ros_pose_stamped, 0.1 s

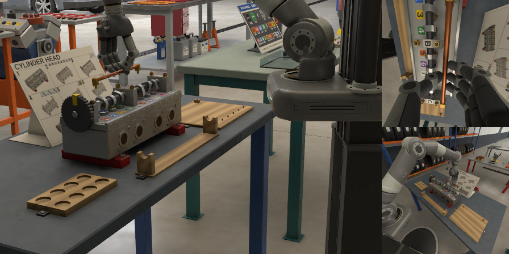R 623 -291 239, -10 4 -99, 90 -43 -11, 6, tips 0 -17 176, 30 13 178, 0 12 178, -30 12 178. Base. Camera 327 1646 614, 3 -96 -29, -100 -3 -1
pose: {position: {x: 0.6226, y: -0.2908, z: 0.2390}, orientation: {x: -0.845, y: -0.533, z: 0.030, w: 0.044}}
gripper: {position: 0.0060}
thumb: {thumb_x: 0.0000, thumb_y: -0.0169, thumb_z: 0.1758}
index: {index_x: 0.0303, index_y: 0.0126, index_z: 0.1780}
middle: {middle_x: 0.0000, middle_y: 0.0123, middle_z: 0.1776}
ring: {ring_x: -0.0303, ring_y: 0.0119, ring_z: 0.1782}
base: {forward: 0.0000, left: 0.0000, turn_left: 0.000}

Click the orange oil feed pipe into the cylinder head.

pose: {position: {x: 0.6411, y: -0.2577, z: 0.2148}, orientation: {x: -0.844, y: -0.533, z: 0.027, w: 0.045}}
gripper: {position: 0.0000}
thumb: {thumb_x: 0.0000, thumb_y: 0.0024, thumb_z: 0.1673}
index: {index_x: 0.0303, index_y: 0.0025, index_z: 0.1740}
middle: {middle_x: 0.0000, middle_y: 0.0026, middle_z: 0.1738}
ring: {ring_x: -0.0303, ring_y: 0.0013, ring_z: 0.1742}
base: {forward: 0.0001, left: 0.0000, turn_left: 0.000}
